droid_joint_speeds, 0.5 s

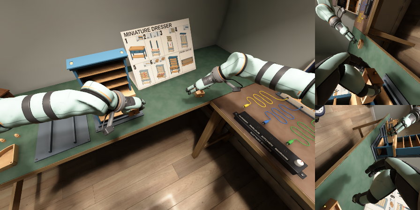R joints 84 59 -76 72 -69 58 62, 645 -186 94, 49 9 -87, -29 95 -7, 55, tips 12 5 104, 17 74 105, 4 73 106. L joints 74 59 -63 123 68 -71 33, 510 89 117, 38 17 -91, -42 91 0, 39, tips 13 -12 105, 17 -64 106, 4 -63 105. Torso joints 186. Base. Camera 184 -1 521, 66 -1 -75, -1 -100 0

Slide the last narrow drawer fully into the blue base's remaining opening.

[-0.22, -0.10, 0.20, -0.45, 0.22, -0.01, -0.39, 0.30, 0.000, 0.000, 0.000, 0.000, 0.000, 0.000, 0.000, 0.000, 0.000, -0.03, 0.01, 0.00, -0.04, -0.01, 0.06, -0.06, 0.70, 0.000, 0.000, 0.000, 0.000, 0.000, 0.000, 0.000, 0.000, 0.000, 0.000, 0.000, 0.000, 0.000]
